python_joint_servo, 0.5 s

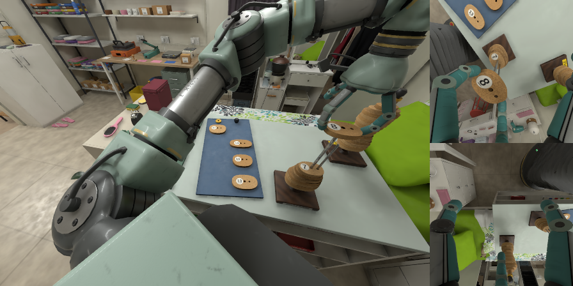R joints 143 43 -118 71 -119 148 54, 465 -369 431, 0 0 -100, 0 100 0, 142, tips 0 -82 147, 71 41 147, -71 41 147. L joints 113 11 -85 71 -117 133 46, 517 24 321, -3 -3 -100, 86 51 -4, 125, tips 0 112 126, 44 -23 146, -44 -23 147. Torso joints 304. Base. Head 43 45. Camera 86 54 541, 51 48 -71, 68 -73 0
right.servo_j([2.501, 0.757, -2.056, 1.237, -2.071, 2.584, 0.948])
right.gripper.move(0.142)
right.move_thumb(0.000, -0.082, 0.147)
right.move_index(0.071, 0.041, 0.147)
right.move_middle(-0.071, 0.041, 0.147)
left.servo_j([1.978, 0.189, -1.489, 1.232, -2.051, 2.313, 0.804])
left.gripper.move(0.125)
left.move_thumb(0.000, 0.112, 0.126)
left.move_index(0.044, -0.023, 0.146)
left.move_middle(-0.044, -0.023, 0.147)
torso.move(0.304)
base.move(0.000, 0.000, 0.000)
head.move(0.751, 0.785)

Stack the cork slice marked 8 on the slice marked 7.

right.servo_j([2.500, 0.757, -2.056, 1.236, -2.071, 2.584, 0.948])
left.servo_j([1.916, 0.209, -1.471, 1.303, -2.068, 2.267, 0.874])
left.gripper.move(0.110)
left.move_index(0.019, -0.021, 0.142)
left.move_middle(-0.019, -0.020, 0.143)
